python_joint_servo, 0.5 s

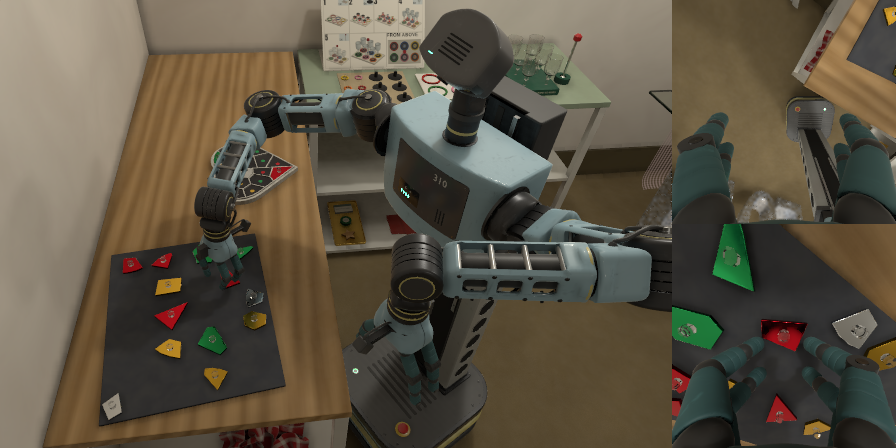R joints 70 57 -81 101 -105 80 122, 487 -262 44, 7 1 -100, -20 98 0, 40, tips 19 -28 131, 19 28 131, -19 28 131, -19 -28 131. L joints -22 130 37 114 -53 83 -48, 405 246 285, 0 0 -100, 0 -100 0, 112, tips 19 66 131, 19 -66 131, -19 -66 131, -19 66 131. Torso joints 672. Base. Camera 754 519 995, -44 -56 -70, -81 58 4
right.servo_j([1.214, 1.002, -1.420, 1.764, -1.828, 1.400, 2.130])
right.gripper.move(0.040)
right.move_thumb(0.019, -0.028, 0.131)
right.move_index(0.019, 0.028, 0.131)
right.move_middle(-0.019, 0.028, 0.131)
right.move_ring(-0.019, -0.028, 0.131)
left.servo_j([-0.389, 2.274, 0.652, 1.989, -0.924, 1.442, -0.832])
left.gripper.move(0.112)
left.move_thumb(0.019, 0.066, 0.131)
left.move_index(0.019, -0.066, 0.131)
left.move_middle(-0.019, -0.066, 0.131)
left.move_ring(-0.019, 0.066, 0.131)
torso.move(0.672)
base.move(0.000, 0.000, 0.000)

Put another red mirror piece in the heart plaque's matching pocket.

right.servo_j([1.202, 1.001, -1.426, 1.756, -1.836, 1.385, 2.126])
right.gripper.move(0.033)
right.move_thumb(0.019, -0.022, 0.130)
right.move_index(0.019, 0.023, 0.131)
right.move_middle(-0.019, 0.023, 0.131)
right.move_ring(-0.019, -0.022, 0.131)
